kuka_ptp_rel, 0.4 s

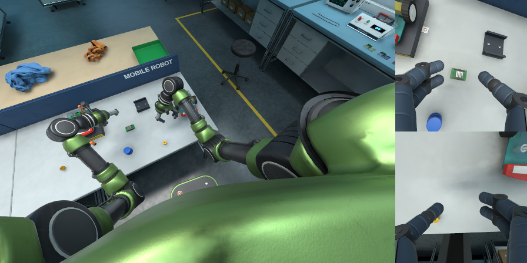R joints -19 21 98 42 -107 116, 529 9 967, -1 1 -100, 18 -98 -1, 52, tips 0 -34 145, 12 33 146, -12 35 147. L joints 21 9 121 52 -95 94, 583 293 1045, 57 0 -82, 23 -96 16, 50, tips 0 34 145, 12 -33 147, -12 -32 146. Torso joints 649. Base. Camera 92 -19 1633, 41 -14 -90, -33 -94 0

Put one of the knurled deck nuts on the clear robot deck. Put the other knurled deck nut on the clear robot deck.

R: PTP_REL {A1 -9.00, A2 -6.66, A3 4.06, A4 -2.87, A5 5.49, A6 2.25}
R: GRIP(50.3)
R: SET_thumb({thumb_x 0.0, thumb_y -2.3, thumb_z 0.2})
R: SET_index({index_x 0.0, index_y 2.4, index_z 0.3})
R: SET_middle({middle_x 0.0, middle_y 0.7, middle_z 0.1})
L: PTP_REL {A1 11.32, A2 3.50, A3 -7.10, A4 -0.64, A5 -4.31, A6 4.19}
L: GRIP(49.9)
